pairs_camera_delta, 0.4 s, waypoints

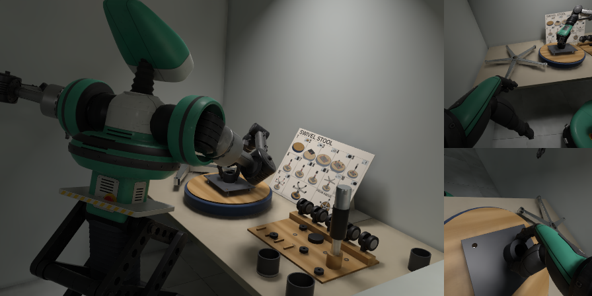R 30 113 1889, -6 96 28, -91 -17 37, 40, tips 17 19 125, 25 74 126, 8 73 125, -10 43 56, -22 42 51. L -577 -56 1913, 29 95 -7, -71 16 -68, 96, tips 15 12 123, 21 -106 124, 4 -106 125, -12 -107 122, -28 -104 102. Base. Camera 761, 5 -96 -29

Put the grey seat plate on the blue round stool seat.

R: position x=-1 y=+8 z=+2 rotation rx=+0.3 ry=-0.5 rz=+0.1 grip=-15 thumb thumb_x=+6 thumb_y=+50 thumb_z=-23 index index_x=-4 index_y=-27 index_z=-8 middle middle_x=-2 middle_y=-27 middle_z=-12 ring ring_x=+0 ring_y=+0 ring_z=+0 little little_x=+0 little_y=+0 little_z=+0 | L: position x=+0 y=+0 z=-1 rotation rx=+0.1 ry=-0.1 rz=+0.3 | base forward=+0 left=+0 turn_left=+0.1
